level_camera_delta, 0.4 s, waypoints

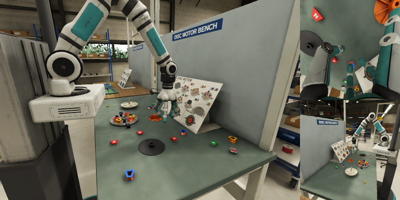R 87 295 703, -3 100 -4, 99 4 12, 50, tips 0 -33 147, 113 -37 129, 19 27 147, -19 27 146, -110 -36 132. Base. Camera 389, 0 28 96, 100 1 0

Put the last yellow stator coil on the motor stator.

R624491410501479499499t500500500i500500500m500500499r500501500l497499497 B500500500
